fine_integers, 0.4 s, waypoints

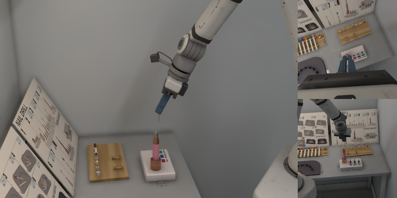R 547 -31 244, 38 17 -91, 42 -91 1, 5. Camera -39 972 724, 49 -79 -36, -85 -53 0
54720,-3139,24405,-29187,-6369,-6427,475

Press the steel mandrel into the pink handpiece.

52743,-3090,23501,-29125,-6482,-6314,0
